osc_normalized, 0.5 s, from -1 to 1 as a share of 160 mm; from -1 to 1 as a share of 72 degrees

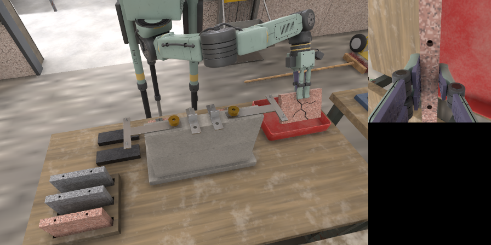R 379 548 151, 53 15 -84, -80 -22 -55, 20. Base. Camera 1032 191 711, -66 -8 -75, -8 100 -4

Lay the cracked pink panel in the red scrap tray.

[0.080, 0.018, -0.296, 0.002, -0.003, 0.000, 1.00, 0.000, 0.000, 0.000]
